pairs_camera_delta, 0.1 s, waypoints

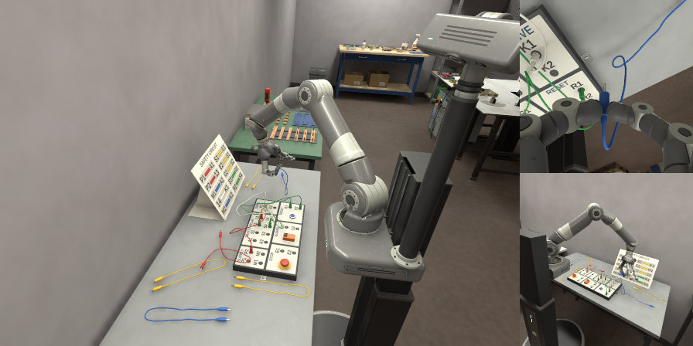R 83 -6 1569, 36 80 47, 61 -59 54, 4, tips 0 -17 159, 30 118 163, 0 11 161, -30 113 167. Base. Camera 1844, 2 -86 -51

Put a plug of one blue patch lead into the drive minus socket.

position x=-7 y=+18 z=-20 rotation rx=-5.2 ry=+0.6 rz=-2.8 grip=-4 thumb thumb_x=+0 thumb_y=+12 thumb_z=-9 index index_x=+0 index_y=+2 index_z=-1 middle middle_x=+0 middle_y=-18 middle_z=-12 ring ring_x=+0 ring_y=+4 ring_z=-3 | base forward=+0 left=+0 turn_left=+0.0
